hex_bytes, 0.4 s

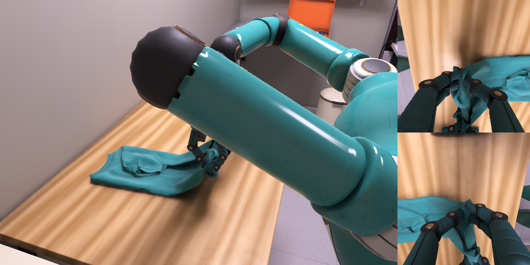R 65 461 775, -1 100 0, 94 1 -33, 1, tips 0 -7 145, 12 10 147, -12 13 145. L 32 462 651, 0 100 1, -94 -1 33, 3, tips 0 8 145, 12 -11 147, -12 -14 146. Base. Camera 572, 1 50 86, 100 -2 0

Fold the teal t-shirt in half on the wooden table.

7FB7C77EC800800800FFF8008008008008008008008008008058367DE800800800FFF800800800800800800800800800800800800
